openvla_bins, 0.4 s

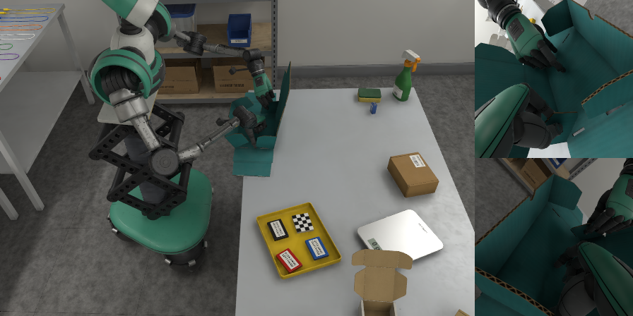R 75 -83 1734, 27 71 65, 14 -70 70, 49, tips 14 1 124, 13 87 125, 6 44 72, -10 41 65, -21 39 58. L 126 -222 1820, 41 66 63, 1 -70 72, 0, tips 16 -42 123, 16 -53 126, 6 -45 62, -10 -42 56, -22 -42 51. Base. Camera 1917, -6 -72 -70

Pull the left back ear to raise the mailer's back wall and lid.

128 128 128 128 128 128 127 128 128 128 128 128 128 128 128 128 128 128 128 128 128 128 126 144 143 128 128 128 0 127 128 129 128 128 128 128 128 128 128 128 128 128 128 128 128 128 128
